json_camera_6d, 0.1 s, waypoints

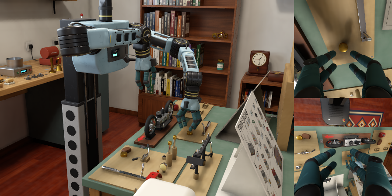R 1 -59 1251, 13 85 51, 38 -52 77, 33, tips 19 -25 131, 19 24 131, -19 25 131, -19 -24 131. L 190 129 1351, -8 97 22, 78 20 -60, 32, tips 19 24 131, 19 -24 131, -19 -24 131, -19 24 131. Base. Camera 1370, 2 -96 -29
{"right": {"position": [0.001, -0.059, 1.251], "rotation": [-0.918, -0.095, 0.386, 0.376, -0.519, 0.767], "gripper": 0.033, "thumb": [0.019, -0.025, 0.131], "index": [0.019, 0.024, 0.131], "middle": [-0.019, 0.025, 0.131], "ring": [-0.019, -0.024, 0.131]}, "left": {"position": [0.190, 0.129, 1.351], "rotation": [0.624, -0.130, 0.771, 0.778, 0.198, -0.596], "gripper": 0.032, "thumb": [0.019, 0.024, 0.131], "index": [0.019, -0.024, 0.131], "middle": [-0.019, -0.024, 0.131], "ring": [-0.019, 0.024, 0.131]}, "base": [0.000, 0.000, 0.000]}

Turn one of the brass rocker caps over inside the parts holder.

{"right": {"position": [-0.031, -0.065, 1.182], "rotation": [-0.841, -0.133, 0.524, 0.524, -0.443, 0.728], "gripper": 0.033, "thumb": [0.019, -0.025, 0.131], "index": [0.019, 0.024, 0.131], "middle": [-0.019, 0.025, 0.131], "ring": [-0.019, -0.024, 0.131]}, "left": {"position": [0.190, 0.129, 1.351], "rotation": [0.624, -0.130, 0.771, 0.778, 0.198, -0.596], "gripper": 0.033, "thumb": [0.019, 0.024, 0.131], "index": [0.019, -0.024, 0.131], "middle": [-0.019, -0.024, 0.131], "ring": [-0.019, 0.024, 0.131]}, "base": [0.000, 0.000, 0.000]}
